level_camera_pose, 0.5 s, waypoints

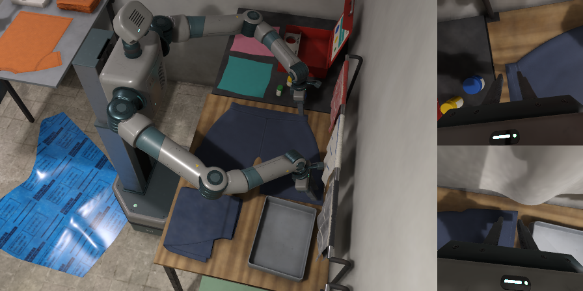R 376 1576 771, 44 89 -10, -22 0 -97, 40. L 373 1574 1224, 19 98 -5, -22 -1 -98, 40. Base. Camera 2436, -2 84 54, 100 2 0
R594894443544589490478500403040 L593894556519598495478499402040 B500500500

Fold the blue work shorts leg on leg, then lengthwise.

R597896442545589490477500403040 L596895555520598495478499402040
